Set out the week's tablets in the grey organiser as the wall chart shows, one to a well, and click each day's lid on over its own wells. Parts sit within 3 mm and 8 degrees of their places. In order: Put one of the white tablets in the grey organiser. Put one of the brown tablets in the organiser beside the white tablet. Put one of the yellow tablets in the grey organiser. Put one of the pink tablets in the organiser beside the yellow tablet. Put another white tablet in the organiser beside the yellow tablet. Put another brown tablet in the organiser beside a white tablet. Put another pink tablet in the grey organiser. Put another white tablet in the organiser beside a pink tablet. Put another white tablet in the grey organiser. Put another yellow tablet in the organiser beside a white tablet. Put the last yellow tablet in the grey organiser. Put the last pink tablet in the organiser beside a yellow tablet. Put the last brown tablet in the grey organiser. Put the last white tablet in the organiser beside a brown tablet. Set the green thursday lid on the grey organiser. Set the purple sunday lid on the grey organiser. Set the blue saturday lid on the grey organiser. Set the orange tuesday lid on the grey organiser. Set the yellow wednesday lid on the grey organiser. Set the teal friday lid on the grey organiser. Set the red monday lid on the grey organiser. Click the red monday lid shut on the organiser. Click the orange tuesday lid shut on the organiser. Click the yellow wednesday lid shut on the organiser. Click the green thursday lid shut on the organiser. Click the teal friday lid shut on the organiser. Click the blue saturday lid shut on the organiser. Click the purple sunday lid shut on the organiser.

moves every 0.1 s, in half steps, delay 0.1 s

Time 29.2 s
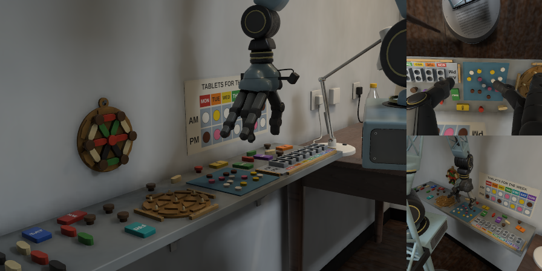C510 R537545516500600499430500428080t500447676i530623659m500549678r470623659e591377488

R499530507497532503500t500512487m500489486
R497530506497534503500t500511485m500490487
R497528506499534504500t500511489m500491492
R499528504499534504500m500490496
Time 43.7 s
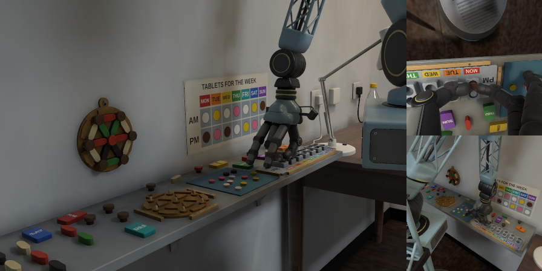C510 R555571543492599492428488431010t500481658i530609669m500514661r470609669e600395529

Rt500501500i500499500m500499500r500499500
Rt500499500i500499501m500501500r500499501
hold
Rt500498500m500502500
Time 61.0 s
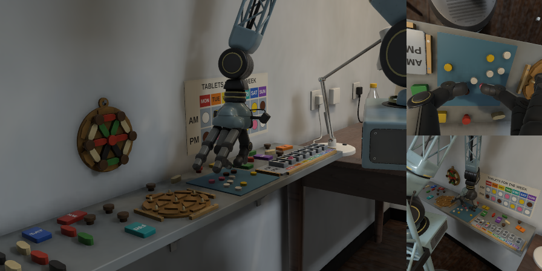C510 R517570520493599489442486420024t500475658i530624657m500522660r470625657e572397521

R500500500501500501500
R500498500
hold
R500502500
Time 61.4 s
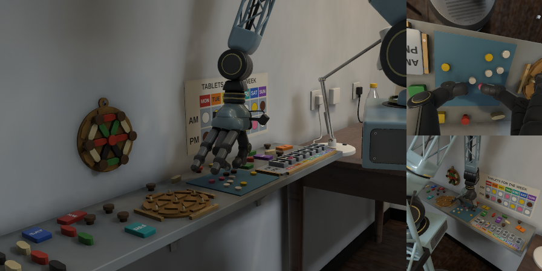C510 R516570520492599489442487420024t500475658i530624657m500522660r470625657e572397521

R503516500500494500500
R501532499500486500500
R501532499500488500500
R500520500
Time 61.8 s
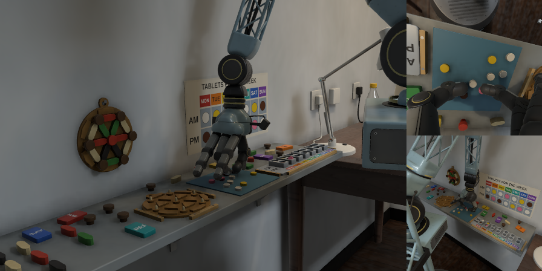C510 R517574520493599489447486417024t500475658i530624657m500522660r470625657e570400523

R500508500
hold
R500500500
hold
Rt500501500m500498499
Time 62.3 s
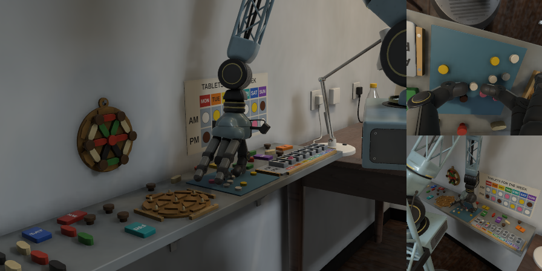C510 R517576520493599489447487416024t500475658i530624657m500522660r470625657e567401524

Rt500505500m500495499
Rm500495500
Rt500504500m500495500
Rt500503500m500495500
Rt500503500m500495500
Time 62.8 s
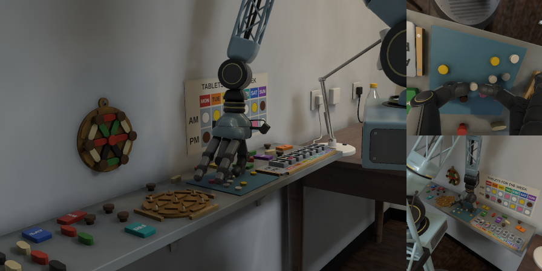C510 R517576520493599489447487416014t500480658i530624657m500517660r470625657e567401524

Rt500503500m500495500
Rt500499500m500499500
Rt500501499i500498502m500497498r500497502
Rt500501498i500493506m500496497r500494505
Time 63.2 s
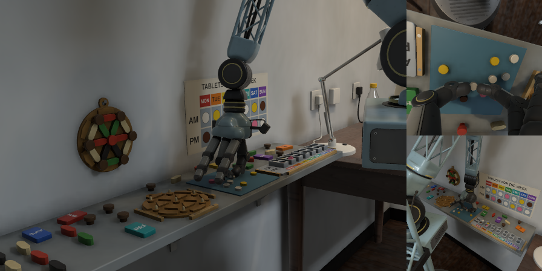C510 R517576520493599489447487416010t500481658i530624657m500514661r470624657e568401524

R500500500t500503499m500496498r500493506
R500494500t500503499i500492506r500492506
R501486501i500492506r500492506
R514474511i500492506r500492506
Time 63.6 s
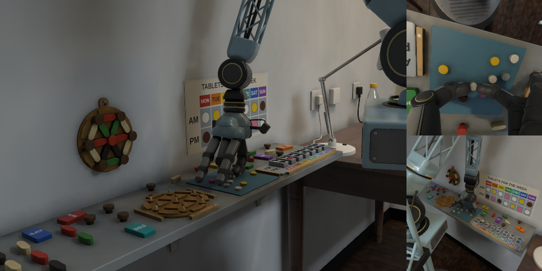C510 R517575520493599489447487416010t500481658i530616664m500514660r470616664e569401524

R528464526i500493505r500492505
R549460544e565472497
R566462558e574472497
R576474568e572482507
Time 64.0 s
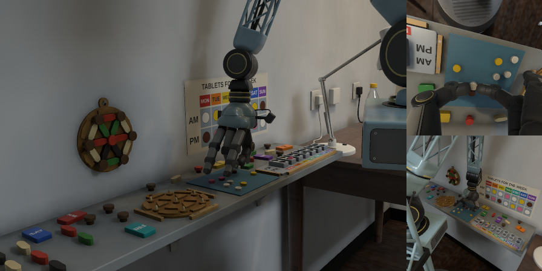C510 R524568527493599489447487416010t500481658i530608670m500514660r470607670e582395523

R579490571r500499501e568494517
R578500572501500499500e562502523
R579500571e561504521
R579500571
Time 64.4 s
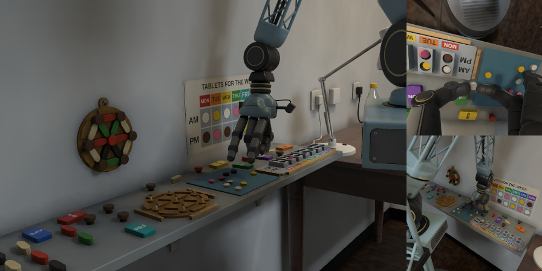C510 R541565542493599489447487416010t500481658i530608670m500514660r470606671e596394527

R579500571
R576500568
R573500565501500499500
R561508553503500497500
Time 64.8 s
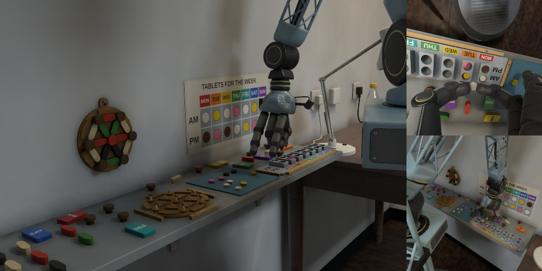C510 R558565557493599489447487416010t500481658i530608670m500514660r470605671e609396531

R542516537
R520514520
R507506507
hold
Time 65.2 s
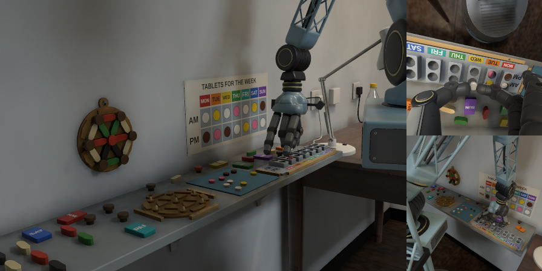C510 R566568564494599490447488416010t500481658i530608670m500514660r470605671e612398534

R499498499
hold
hold
R499508499
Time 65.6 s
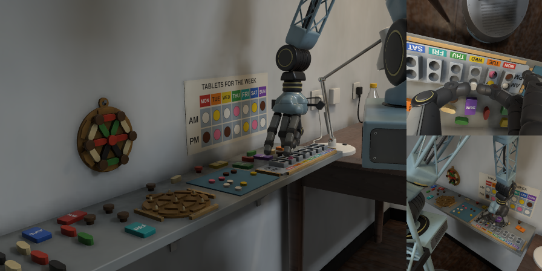C510 R566568564494599491447489416010t500481658i530608670m500514660r470605671e612398534

R499516499
R499516499t500502499r500501499
R501510499i500500499r500502499
R501506499i500501499r500503498
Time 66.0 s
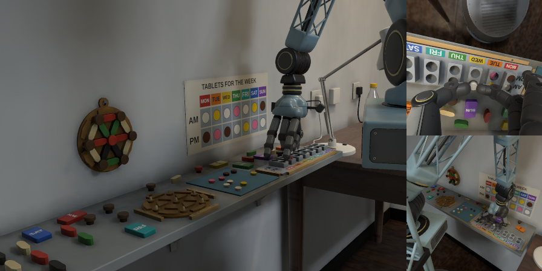C510 R566570564494599490447489416010t500481658i530608670m500514660r470605671e611399535

R500502500
Rr500502499
hold
Rt500501499m500497499
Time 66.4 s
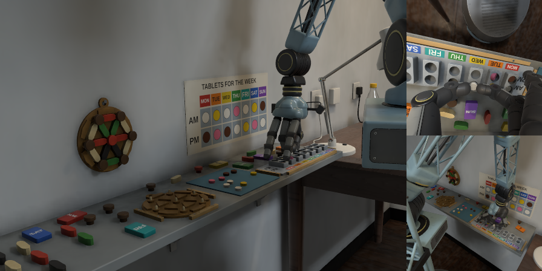C510 R566571564494599491447489416010t500481658i530609669m500514660r470609669e610400536

Rm500499500r500499500
Rt500499500m500501500
Rr500499500
Rt500498500m500502500
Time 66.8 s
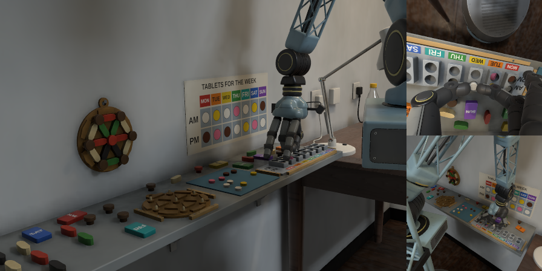C510 R566571564494599491447489416011t500480658i530609669m500514660r470608669e610399536

Rt500496500i500507495m500506500r500508495
Rt500494500i500511492m500508500r500511492
Rt500496500i500512491m500506500r500512491
Ri500509493r500509493
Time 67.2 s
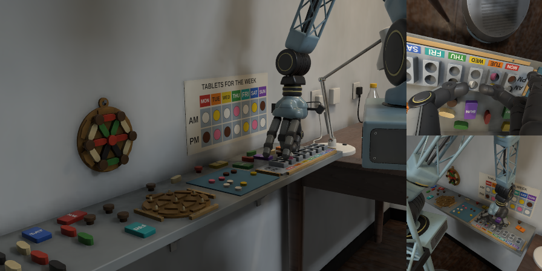C510 R566571564494599491447489416023t500476658i530619662m500521660r470618662e610399536

Rr500506495
R500498500i500503497
R500490500r500502498
R497482497
